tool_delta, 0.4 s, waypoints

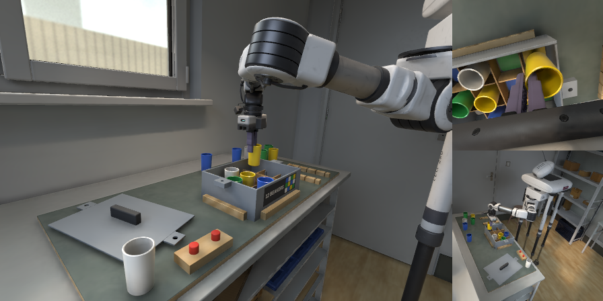R 98 170 781, 3 100 3, 66 -4 75, 5. Base. Camera 315, 1 22 97, 100 -4 0

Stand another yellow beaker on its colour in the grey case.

R500498561500500500495
